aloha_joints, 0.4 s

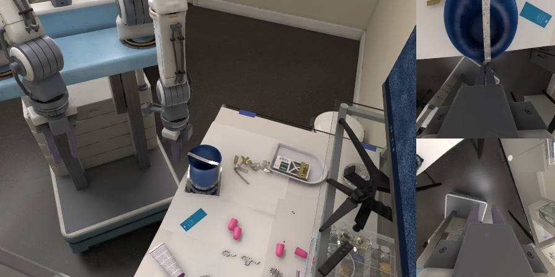R joints -21 17 129 -10 35 19, 591 -94 225, 4 -9 -99, 18 -98 10, 28. L joints -3 42 136 0 2 48, 573 171 69, 0 0 -100, 71 -71 0, 2. Torso joints 732. Camera 1134 -16 808, -60 30 -75, 41 91 3
[-0.048, 0.733, 2.370, -0.004, 0.040, 0.838, 0.03, -0.361, 0.289, 2.246, -0.176, 0.613, 0.326, 0.35, 0.732]

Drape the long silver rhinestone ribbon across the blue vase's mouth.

[-0.048, 0.733, 2.370, -0.004, 0.040, 0.837, 0.37, -0.361, 0.289, 2.245, -0.176, 0.613, 0.326, 0.35, 0.732]
